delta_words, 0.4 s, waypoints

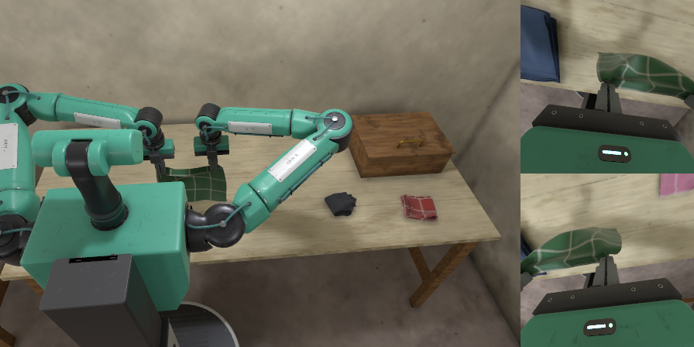R -131 892 846, 0 100 0, 99 0 11, 2. L -304 893 821, 1 100 0, 99 -1 13, 2. Base. Camera 1169, 3 74 67, 100 -3 0

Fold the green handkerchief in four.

R right 1 down 1 near 1 close 2 L right 0 cw 1 open 3 B500501500
